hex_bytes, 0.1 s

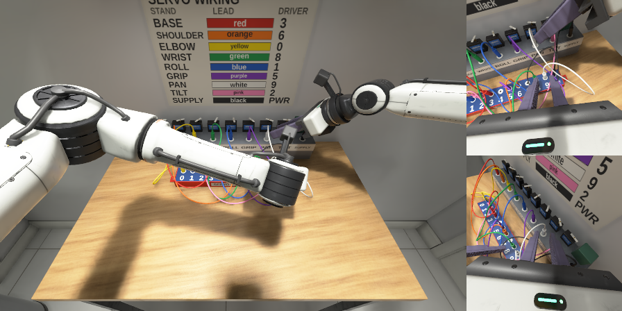R 139 377 472, -53 71 47, 67 0 74, 27. L 105 425 359, 13 71 70, 98 0 -18, 28. Base. Head 0 46. Camera 1305, 0 72 70, 100 0 0

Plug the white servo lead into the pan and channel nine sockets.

80F7FB6E77F1802805AB28147DB6EB8068007F6AA6800800800800800
